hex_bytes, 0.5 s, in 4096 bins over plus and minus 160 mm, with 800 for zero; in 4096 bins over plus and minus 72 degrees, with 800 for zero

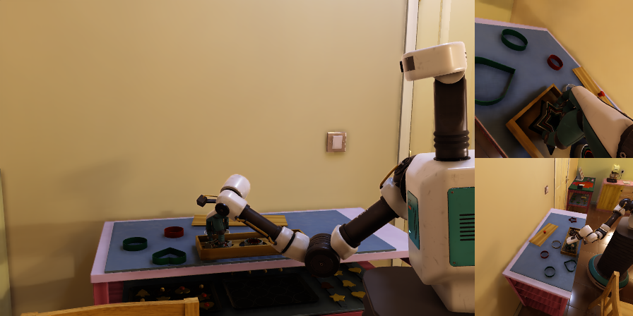R -67 496 1377, 0 100 0, -48 0 88, 32, tips 14 14 124, 15 79 125, 6 44 66, -10 42 59, -21 40 54. Base. Camera 532, 0 16 99, 100 0 0

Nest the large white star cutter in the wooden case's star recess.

8058017C380080080094A7FC7568097F289C7FE800800800800800800800800800800800800
